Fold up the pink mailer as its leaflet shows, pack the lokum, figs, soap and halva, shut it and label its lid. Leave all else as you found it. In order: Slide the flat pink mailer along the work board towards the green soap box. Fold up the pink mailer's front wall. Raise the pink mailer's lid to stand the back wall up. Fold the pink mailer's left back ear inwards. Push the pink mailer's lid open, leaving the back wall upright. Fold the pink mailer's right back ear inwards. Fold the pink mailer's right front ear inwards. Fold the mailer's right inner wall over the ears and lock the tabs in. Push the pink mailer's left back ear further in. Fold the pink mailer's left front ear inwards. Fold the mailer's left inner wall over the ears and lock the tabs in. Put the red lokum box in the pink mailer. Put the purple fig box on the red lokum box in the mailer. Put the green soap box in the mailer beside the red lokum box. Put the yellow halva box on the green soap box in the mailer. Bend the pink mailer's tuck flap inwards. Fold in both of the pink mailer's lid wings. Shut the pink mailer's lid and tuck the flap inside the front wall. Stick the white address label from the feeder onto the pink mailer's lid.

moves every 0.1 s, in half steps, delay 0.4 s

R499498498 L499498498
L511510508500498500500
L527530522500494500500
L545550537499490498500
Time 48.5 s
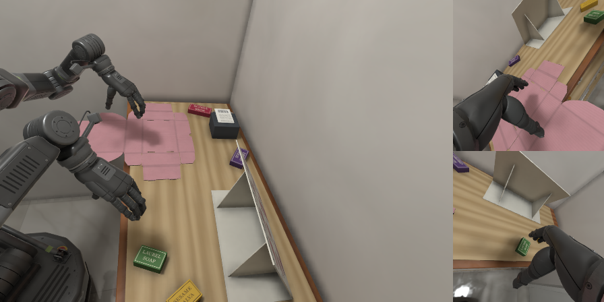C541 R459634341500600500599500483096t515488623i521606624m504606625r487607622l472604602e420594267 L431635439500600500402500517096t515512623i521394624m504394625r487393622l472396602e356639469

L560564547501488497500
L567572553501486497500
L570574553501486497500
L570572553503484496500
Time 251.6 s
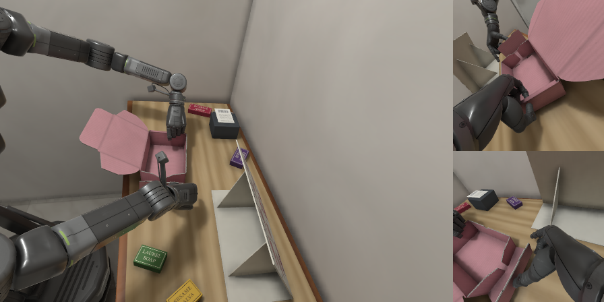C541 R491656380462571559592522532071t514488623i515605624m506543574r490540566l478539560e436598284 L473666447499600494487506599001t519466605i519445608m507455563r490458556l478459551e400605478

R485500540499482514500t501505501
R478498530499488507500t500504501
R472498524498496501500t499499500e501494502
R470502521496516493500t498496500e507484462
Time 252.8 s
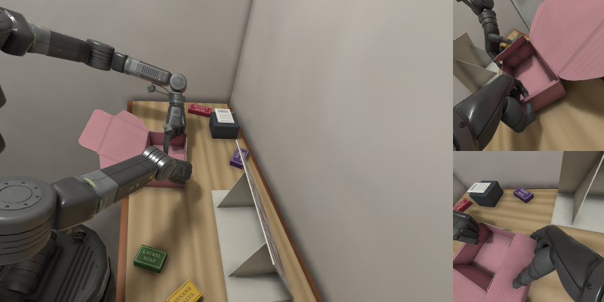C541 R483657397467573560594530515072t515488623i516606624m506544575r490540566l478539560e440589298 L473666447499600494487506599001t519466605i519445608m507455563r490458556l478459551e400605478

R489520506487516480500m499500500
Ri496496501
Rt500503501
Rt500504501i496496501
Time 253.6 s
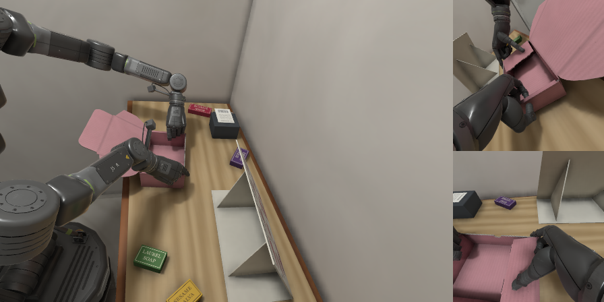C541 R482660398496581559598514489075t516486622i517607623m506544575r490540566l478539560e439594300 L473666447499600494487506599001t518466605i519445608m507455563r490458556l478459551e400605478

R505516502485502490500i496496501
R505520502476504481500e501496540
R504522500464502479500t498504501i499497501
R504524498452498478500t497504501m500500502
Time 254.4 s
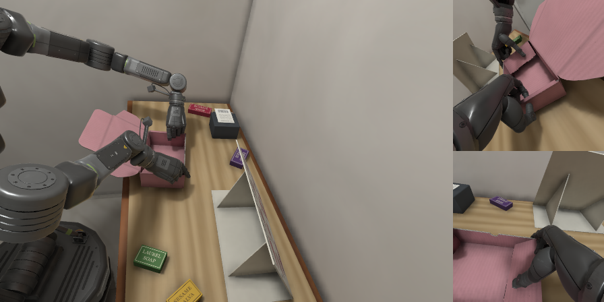C541 R484663398511593536599494486070t516488623i513603624m506543572r490540566l478539560e440592311 L473666447499600494487506599001t518466605i519445608m507455563r490458556l478459551e400605478

Ri501500500
Ri501501500m500501504
R499510494i501501500
Rt496503501i501501500
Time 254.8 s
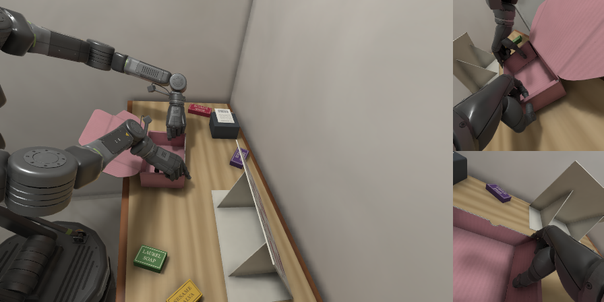C541 R484664396515598509599486491069t516490623i514604624m506543573r490540566l478539560e438594320 L473666447499600494487506599001t518466605i519445608m507455563r490458556l478459551e400605478

Rm500501504
hold
Rt496501500
Rt496501499
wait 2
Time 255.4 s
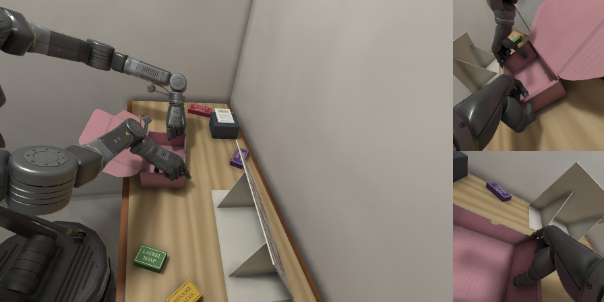C541 R484664396515599509599486491068t516492624i515605624m506543574r490540566l478539560e438594320 L473666447499600494487506599001t518466605i519445608m507455563r490458556l478459551e400605478

hold
Rt496501500
hold
hold
hold
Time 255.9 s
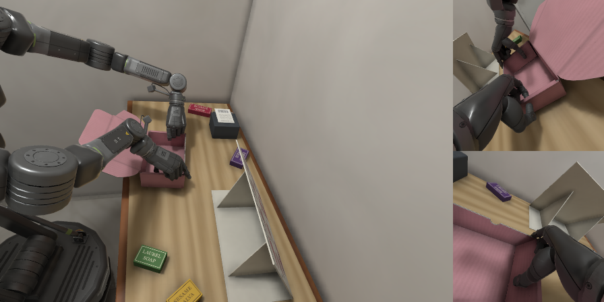C541 R484664396515599509599486491068t516492623i515606624m507544574r490540566l478539560e438594320 L473666447499600494487506599001t518466605i519445608m507455563r490458556l478459551e400605478

Rt496501500
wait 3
Ri501500500m499500504
R502510492495496498500
R505510488482490492500e494520506
R506508486470484482500i500501500e489532506
R505506484467480477500m500501504e488536504
R505506484471482479500t493502500e488530499
R507508483482488487500t487503500i499500500m500501499e494518497
Rt485503500m500500497e497510495
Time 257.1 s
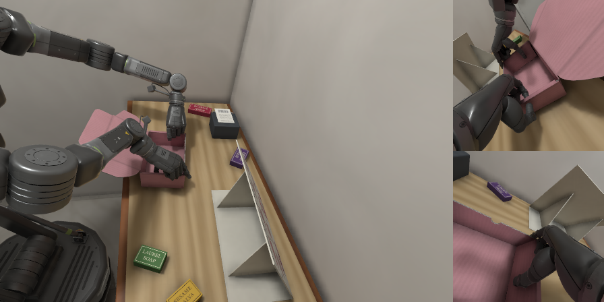C541 R484664396518598502598482496068t516491623i516604624m506543574r490540566l478539560e437597321 L473666447499600494487506599001t518466605i519445608m507455563r490458556l478459551e400605478

hold
R508512482495498496500t482504500
Rt480504500
Rt479504500
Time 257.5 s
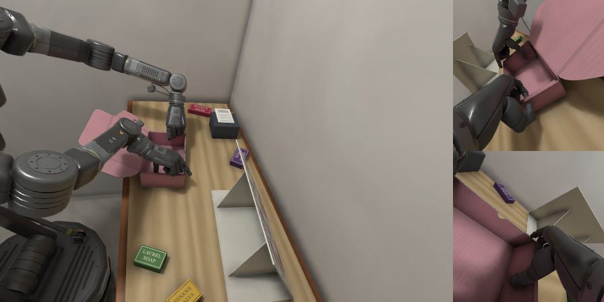C541 R484663395528595490596473509071t526489623i515606624m506544577r490540566l478539560e435600322 L473666447499600494487506599001t518466605i519445608m507455563r490458556l478459551e400605478

Rt477505500
Rt476505500
Rt475505499
Rt475506499
R507512480t476505499
hold
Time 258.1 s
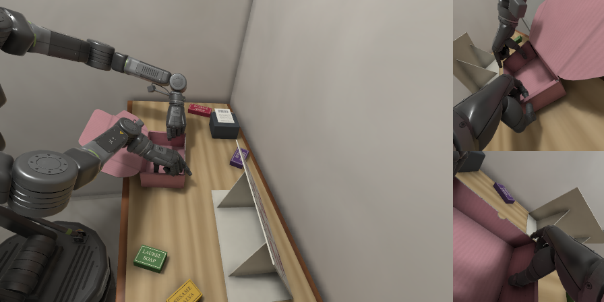C541 R484663395528595490596473508070t525489623i515605624m506544575r490540566l478539560e435600322 L473666447499600494487506599001t518466605i519445608m507455563r490458556l478459551e400605478

Rt477504498
Rt477504498
R508510477t478504498
R511506478494500506500t478504498e500510491
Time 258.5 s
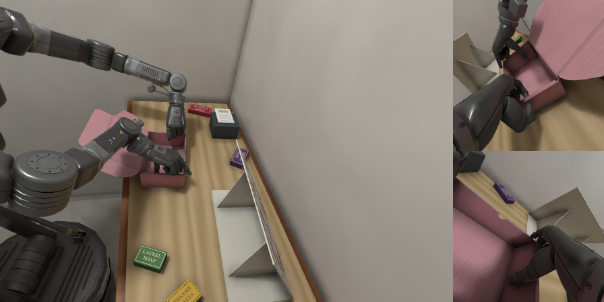C541 R484663396528595490596472507069t524490624i515605624m506544575r490540566l478539560e435601323 L473666447499600494487506599001t519466605i519445608m507455563r490458556l478459551e400605478

R514500479494504514500t479503498e496516493
R515494481494506519500t480502498e495516498
R511492483493504517500t482501498e494512501
R509496486495502512500t485501499e496508500
Rt487501499
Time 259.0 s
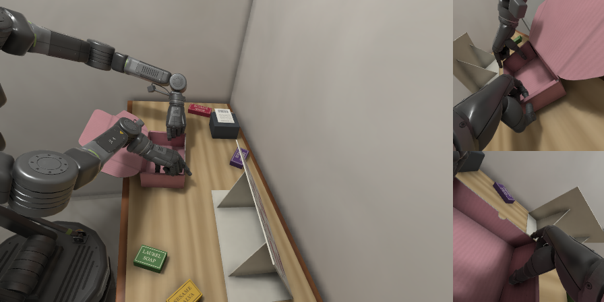C541 R485664395523597489597478504067t523492624i515605624m506544575r490540566l478539560e434602323 L473666446499600494487506599001t519466605i519445608m507455563r490458556l478459551e400605478

R503500489t489501499
Rt490501499
Rt492501499
Rt493501499
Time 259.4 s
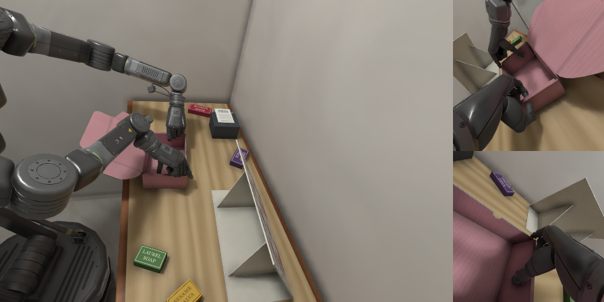C541 R486662394513598487599487501068t520492624i515605624m506544575r490540566l478539560e433604324 L473666446499600494487506599001t519466605i519445608m507455563r490458556l478459551e400605478

Rt493501499
hold
hold
hold
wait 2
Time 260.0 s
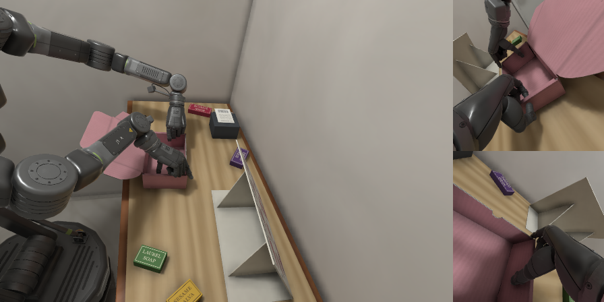C541 R486662393514598487599486501068t521492623i515605624m506544575r490540566l478539560e433604323 L473666446499600494487506599001t519466605i519445608m507455563r490458556l478459551e400605478

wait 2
R502500504495492491500e494510501 L494520506
R501502515493486483500e488520507 L496522505
R501504522492482477500e487520509 L496524505
R499508523492480473500t497502500e484524509 L496526505
R498512522488478470500t496502500e479534507
R493516517489480472500t497501500e474544503
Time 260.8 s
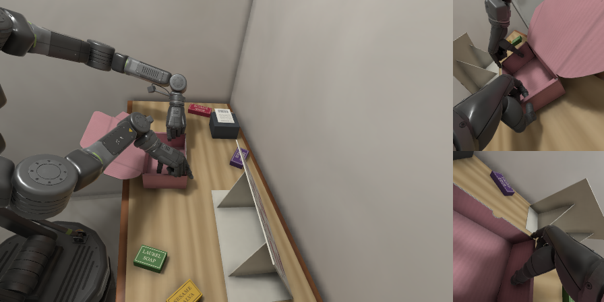C541 R486662395519597485598481506069t518490623i515605624m506544575r490540566l478539560e432606325 L473666446499600494487506599001t519466605i519445608m507455563r490458556l478459551e400605478

R495512503491486480500t501501500e482536492
R501504488t499501500e491524482 L495526503
R507500480t499500500e498516479
R508500477e499514478
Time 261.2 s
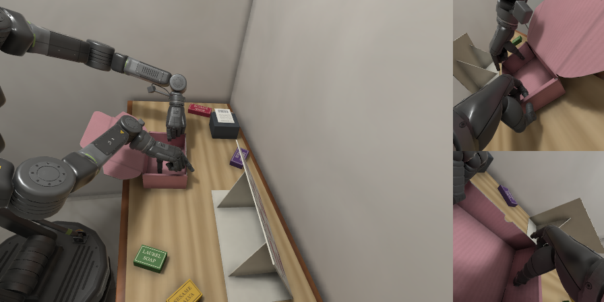C541 R486664400539590483591464521068t515492623i515605624m506544575r490540566l478539560e428612327 L473666446499600493487506599001t519466605i519445607m507455563r490458556l478459551e400605477

R509498475t493500500
R508498473
R508500473 L494526506
R508500473
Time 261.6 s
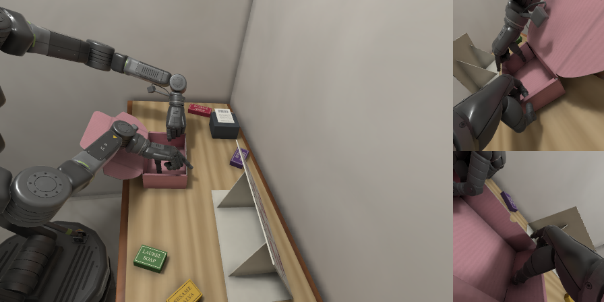C541 R486663399543589483589461524068t521492623i515605624m506544575r490540566l478539560e427616324 L473666446499600493487506599001t519466605i519445607m507455563r490458556l478459551e400605478

R508502477
hold
Rt484499499
Rt482500499
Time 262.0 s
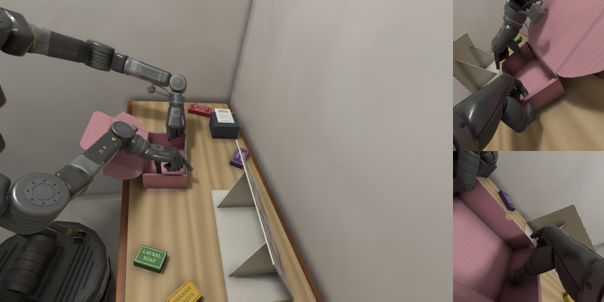C541 R486662396543589483589461523067t530492624i515605624m506544575r490540566l478539560e428616321 L473666446499600493487506599001t519465605i519445607m507455563r490458556l478459551e400605478

R508504485t484499499
Rt483500500
hold
hold
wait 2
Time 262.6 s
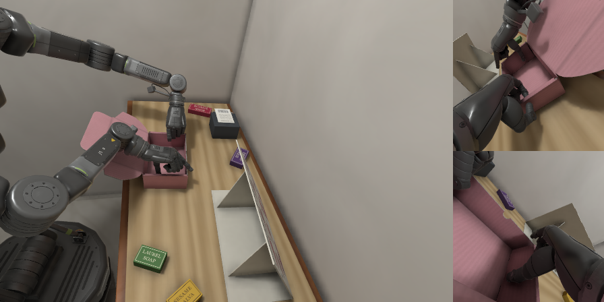C541 R486662395543589484589461522067t532493623i515605624m506544575r490540566l478539560e428616320 L473666446499600493487506599001t519465604i519445607m507455563r490458556l478459551e400605478

Rt483499500
Rt484499500
Rt485499500
Rt486499500
hold
Rt485500500
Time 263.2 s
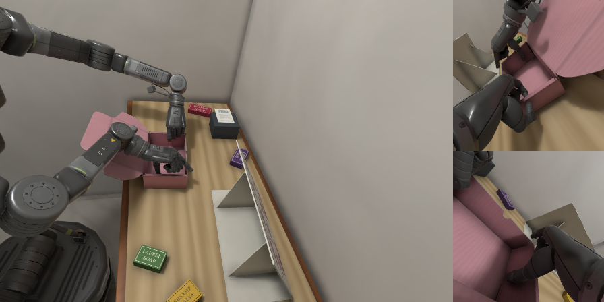C541 R486662395543589483589461522067t532493623i515605624m506544575r490540566l478539560e428616320 L473666446499600493487506599001t519465604i519445607m507455563r490458556l478459551e400605478

hold
Rt483500501
Rt481500501
Rt482500501
Rt481500501
Rt480500500
hold
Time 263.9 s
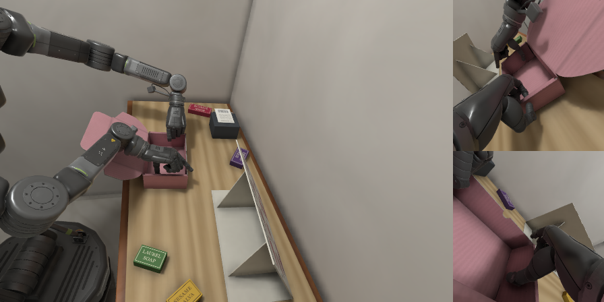C541 R486662395543589483589461523067t532492623i515605624m506544575r490540566l478539560e428616320 L473666446499600493487506599001t519465604i519445607m507455563r490458556l478459551e400605478

Rt479500500
hold
hold
Rt478501500
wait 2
Rt477500499
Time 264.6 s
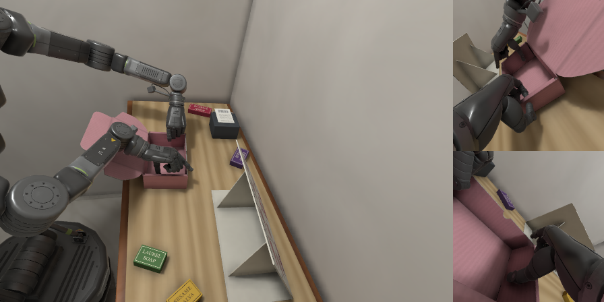C541 R486662395543589484589461522067t531493623i515605624m506544575r490540566l478539560e428616320 L473666446499600493487506599001t519465604i519445607m507455563r490458556l478459551e400605478

hold
Rt476500499 L494526506
Rt476500499
hold
hold
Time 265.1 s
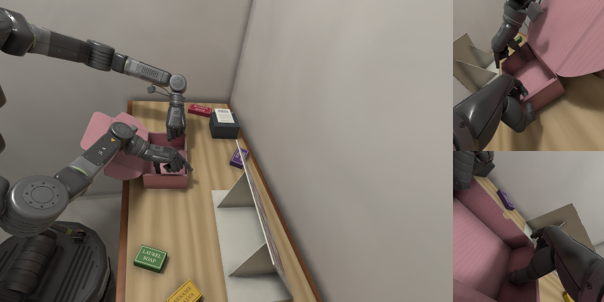C541 R486662396543589484589461522066t529494624i515605624m506544575r490540566l478539560e428616320 L473666446499600493487506599001t519465604i519445607m507455563r490458556l478459551e400605478

hold
Rt475500499
Rt475500498
hold
hold
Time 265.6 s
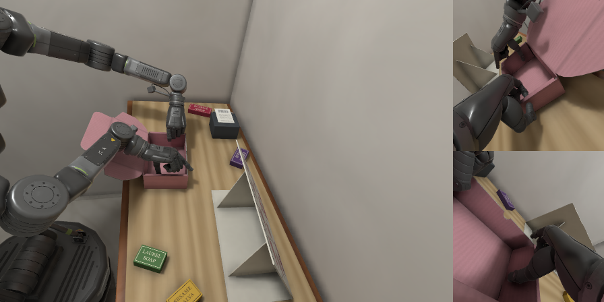C541 R486662396543589484589460522066t529494624i515605624m506544575r490540566l478539560e428616320 L473666446499600493487506599001t519465604i519445607m507455563r490458556l478459551e400605478

hold
Rt478500498
Rt479500498
Rt480500498
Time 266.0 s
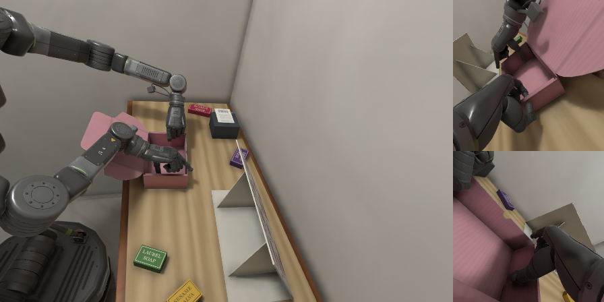C541 R486662396543589484589460522066t525494624i515605624m506544575r490540566l478539560e427616320 L473666446499600493487506599001t519465604i519445607m507455563r490458556l478459551e400605478

Rt481500498
hold
R508504485496498500500t482499498
Rt483499498
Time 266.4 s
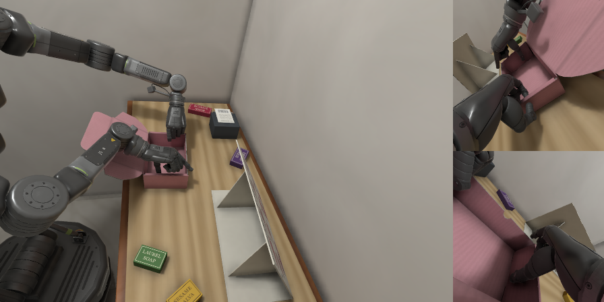C541 R486662396543589484589460522066t524494624i515605624m506544575r490540566l478539560e427616320 L473666446499600493487506599001t519465604i519445607m507455563r490458556l478459551e400605478

R508502485t484499498
Rt486499499
Rt486499499
Rt487499499
R507504487t488499499
Rt489499499
Rt490499499
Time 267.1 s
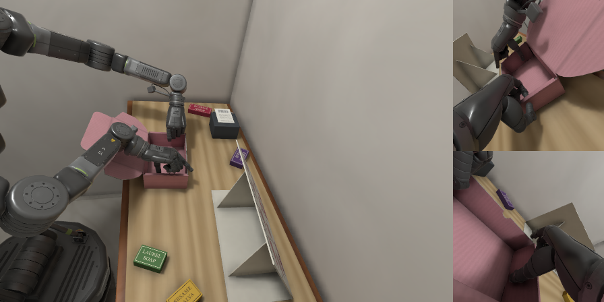C541 R486662395543589483589460522066t526493624i515605624m506544575r490540566l478539560e428616320 L473666446499600493487506599001t519465604i519445607m507455563r490458556l478459551e400605478

Rt490499499
hold
Rt488499500
hold
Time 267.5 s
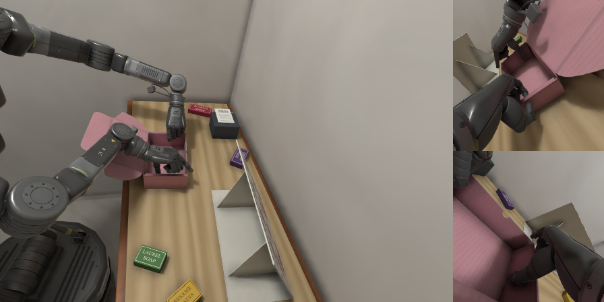C541 R486662395543589483589461522067t527493623i515605624m506544575r490540566l478539560e428616320 L473666446499600493487506599001t519465604i519445607m507455563r490458556l478459551e400605478

hold
Rt487500500
hold
Rt486500500
hold
Rt485500500
Rt484500500
hold
Rt483500499
Rt483500499
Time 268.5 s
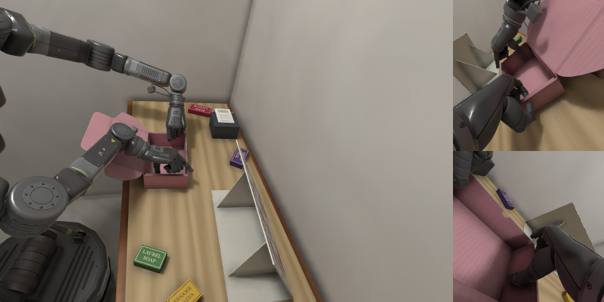C541 R486662395543589483589461522066t526493623i515605624m506544575r490540566l478539560e428616320 L473666446499600493487506599001t519465604i519445607m507455563r490458556l478459551e400605478

Rt482500499
Rt483500499
hold
Rt482500499
hold
hold
Rt481500499
hold
hold
Rt480500499
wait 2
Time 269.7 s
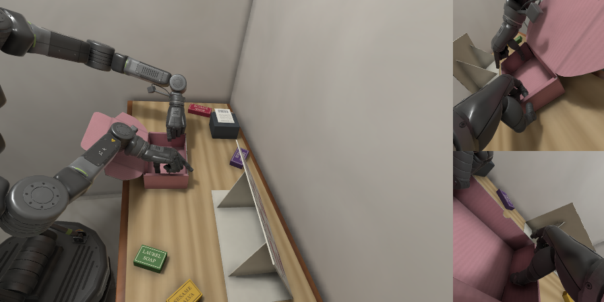C541 R486662395543589484589461522066t524494624i515605624m506544575r490540566l478539560e428616320 L473666446499600493487506599001t519465604i519445607m507455563r490458556l478459551e400605478

hold
Rt480500498
Rt480500498
hold
hold
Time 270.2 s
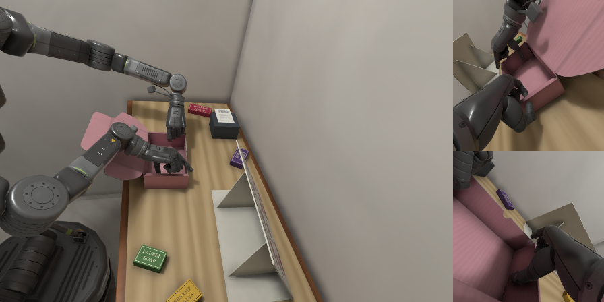C541 R486662395543589484589460522065t523494624i515605624m506544575r490540566l478539560e428616320 L473666446499600493487506599001t519465604i519445607m507455563r490458556l478459551e400605478

hold
Rt482500498
hold
hold
Rt481500498
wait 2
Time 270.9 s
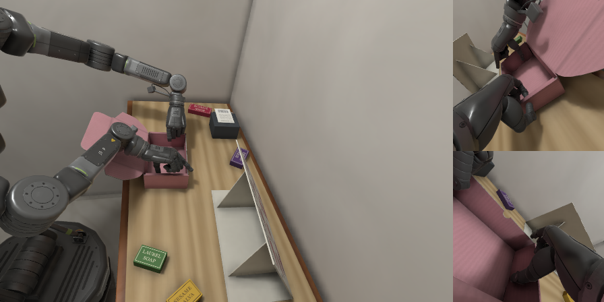C541 R486662395543589484589460522065t522494624i515605624m506544575r490540566l478539560e427616320 L473666446499600493487506599001t519465604i519445607m507455563r490458556l478459551e400605478

Rt482500498
hold
Rt484499498
Rt487499499
Rt488498499
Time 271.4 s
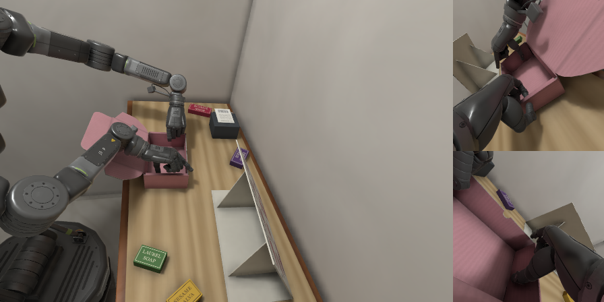C541 R486662395543589484589460522065t522494624i515605624m506544575r490540566l478539560e427616320 L473666446499600493487507599001t519465604i519445607m507455563r490458556l478459551e400605478

Rt489498499
Rt490498499
Rt491498499
Rt492498499
Rt491498499
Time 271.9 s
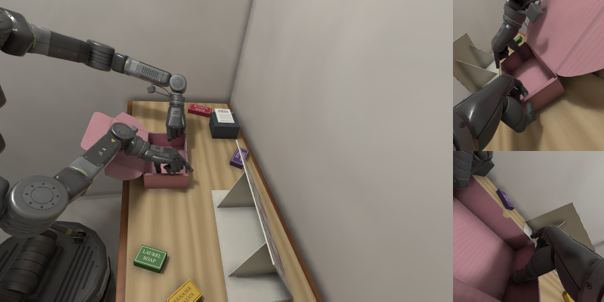C541 R486662395543589483589460522065t524494624i515605624m506544575r490540566l478539560e428616320 L473666446499600493487506599001t519465604i519445607m507455563r490458556l478459551e400605478

Rt489499499
Rt488499499
Rt487499499
hold
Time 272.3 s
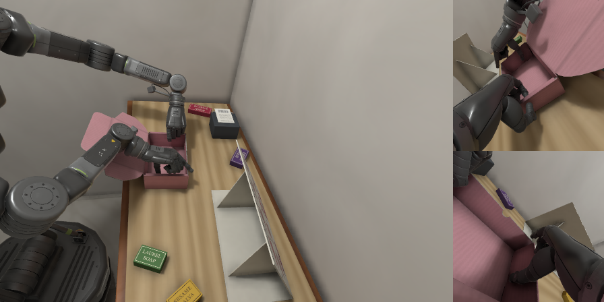C541 R486662394543589483589461522066t525493623i515605624m506544575r490540566l478539560e428616320 L473666446499600494487506599001t519465604i519445607m507455563r490458556l478459551e400605477

Rt486499500
hold
R505502488t485500500
R506504486t484500499 L493526508
R507506480
R507506476 L494526510
R509506475t484499499 L492526511
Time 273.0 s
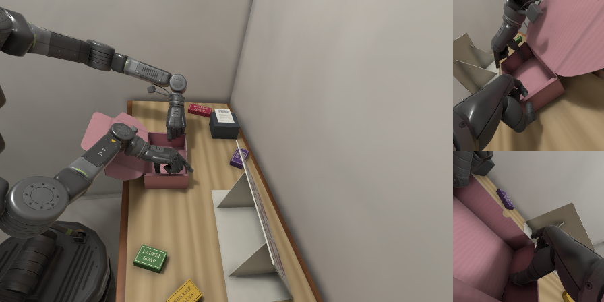C541 R486662395543589483589461523066t524494624i515605624m506544575r490540566l478539560e428616320 L473666446499600493487506599001t519465604i519445607m507455563r490458556l478459551e400605478

R509508475
R509508475t483498499
R509510475
Rt482498499
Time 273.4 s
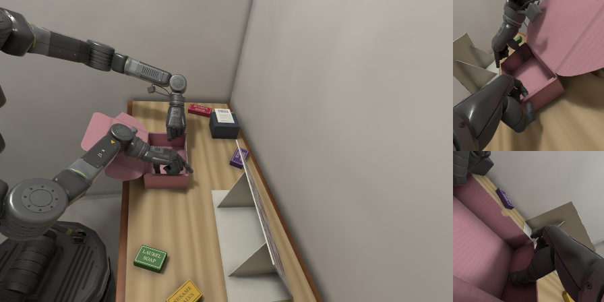C541 R486662393543589484589460522065t527495624i515605624m506544575r490540566l478539560e428617318 L473666446499600493487507599001t519465604i519444607m507454563r490458556l478459551e400605477

hold
Rt476499499
Rt480498500
Rt475499500
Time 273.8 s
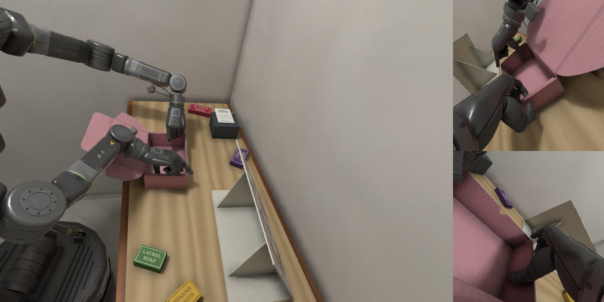C541 R486662392543589484589461522064t530495623i515605624m506544575r490540566l478539560e428617317 L473666446499600493487507599001t519465604i519444607m507454563r490458556l478459551e400605477

Rt479498500
Rt474499499
Rt478498499
hold
Rt477498499
hold
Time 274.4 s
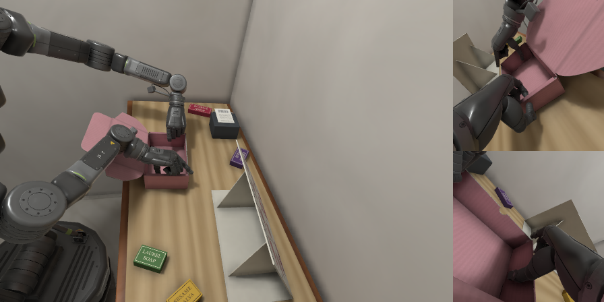C541 R486662392543589484590461521064t530496624i515605624m506544575r490540566l478539560e428617317 L473666446499600493487507599001t519465604i519444607m507454563r490458556l478459551e400605477

Rt476498499
Rt476498498
Rt475498498
Rt474498498
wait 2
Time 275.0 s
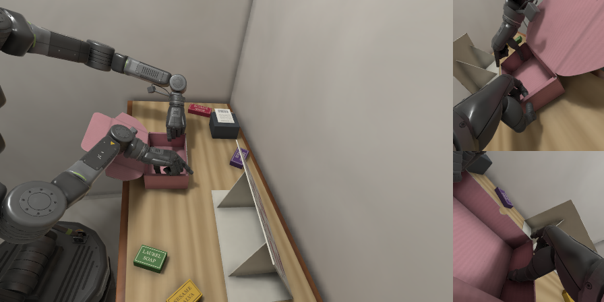C541 R486662392543589484590461521064t526496624i515605624m506544575r490540566l478539560e428617317 L473666446499600493487507599001t519465604i519444607m507454563r490458556l478459551e400605477

hold
hold
hold
Rt476499498
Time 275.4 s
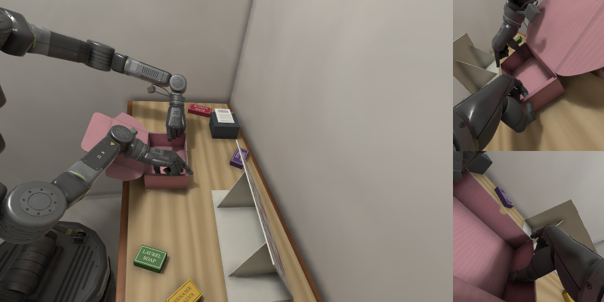C541 R486663392543589484589461522064t526495624i515605624m506544575r490540566l478539560e428617317 L473666446499600493487507599001t519465604i519444607m507454562r490458556l478459551e400605477

hold
hold
hold
hold
hold
hold
Rt475499498
hold
hold
Rt475499497
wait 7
